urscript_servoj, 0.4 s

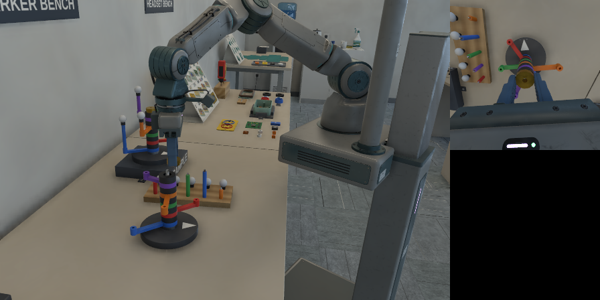R joints -45 57 52 75 -45 69 -123, 242 588 212, 0 -1 -100, -67 74 -1, 31. Torso joints 604. Base. Camera -360 1142 563, 58 -72 -37, -77 -63 3
servoj([-0.7871, 0.9991, 0.9010, 1.3163, -0.7808, 1.2063, -2.1416])
rq_move(183)
set_torso([0.604])
set_base([0.000, 0.000, 0.0000])

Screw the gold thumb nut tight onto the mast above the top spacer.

servoj([-0.7925, 1.0099, 0.8973, 1.2951, -0.7824, 1.2119, -2.1503])
rq_move(255)
set_base([0.000, 0.000, 0.0003])
